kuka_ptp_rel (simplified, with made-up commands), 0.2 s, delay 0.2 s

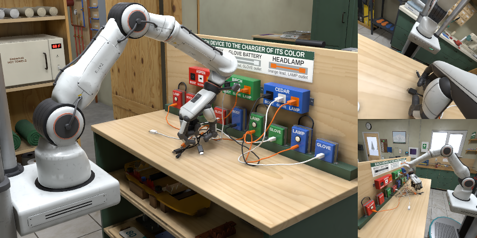R joints 0 36 85 -28 108 159, 564 2 34, 10 -5 -99, -96 25 -10, 16, tips 24 40 155, 25 93 157, 9 62 106, -14 57 94, -30 56 85. Torso joints 517. Base. Camera -312 -1111 570, 55 78 -30, 81 -58 -2

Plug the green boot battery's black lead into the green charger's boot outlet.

PTP_REL {A1 0.04, A2 0.54, A3 0.41, A4 0.61, A5 -1.32, A6 0.49}
GRIP(16.3)
